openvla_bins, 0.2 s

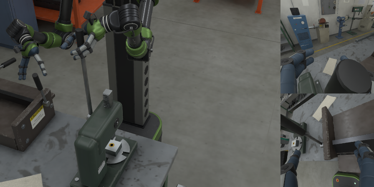R -489 -85 1768, 12 99 0, -84 10 53, 126, tips 0 -75 146, 12 74 147, -12 74 147. L -243 -152 1348, -73 64 -24, -59 -42 68, 64, tips 0 41 145, 12 -40 146, -12 -40 147. Camera 1320, -1 -77 -64

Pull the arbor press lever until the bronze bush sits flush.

128 128 128 128 128 128 255 128 128 128 128 128 128 128 128 128 144 115 145 119 121 128 136 128 128 128 128 128 128 128 128 128
